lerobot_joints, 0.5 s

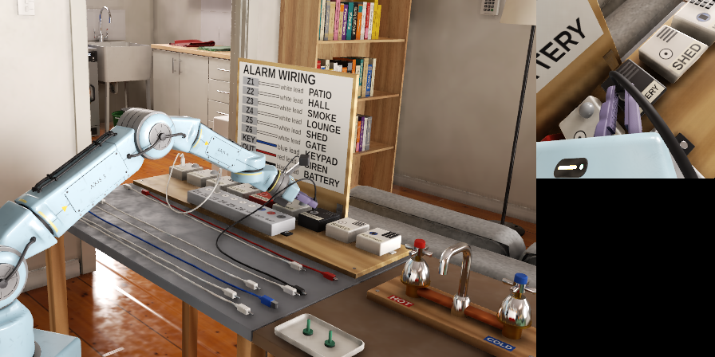R joints 25 55 -4 63 -86 39 -92, 715 -447 852, 34 -80 -49, -92 -39 0, 11. Torso joints 357. Base. Camera -758 -726 1344, 93 25 -28, 27 -96 4
{"j1.pos": 24.7, "j2.pos": 55.5, "j3.pos": -3.6, "j4.pos": 63.2, "j5.pos": -85.6, "j6.pos": 39.0, "j7.pos": -91.5, "grip.pos": 15, "t1.pos": 357.3, "forward.pos": 0.0, "left.pos": 0.0, "turn_left.pos": 0.0}

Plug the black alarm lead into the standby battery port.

{"j1.pos": 24.6, "j2.pos": 56.6, "j3.pos": -3.7, "j4.pos": 62.8, "j5.pos": -85.6, "j6.pos": 38.9, "j7.pos": -91.2, "grip.pos": 0, "t1.pos": 356.7, "forward.pos": 0.0, "left.pos": 0.0, "turn_left.pos": 0.0}
